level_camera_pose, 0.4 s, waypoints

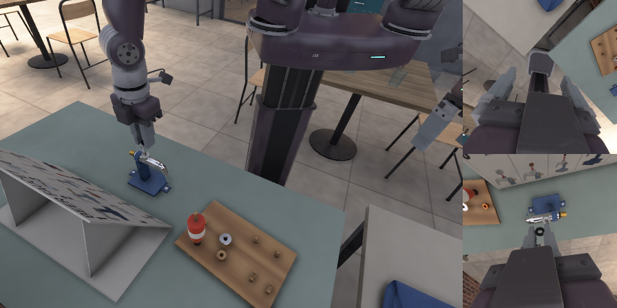R -184 399 442, 0 100 0, -89 0 45, 19. L 433 273 347, 0 100 0, -99 0 -14, 94. Base. Camera 583, 5 70 71, 100 -7 0
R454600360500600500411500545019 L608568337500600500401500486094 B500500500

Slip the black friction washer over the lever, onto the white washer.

R450603363500600500411500545000
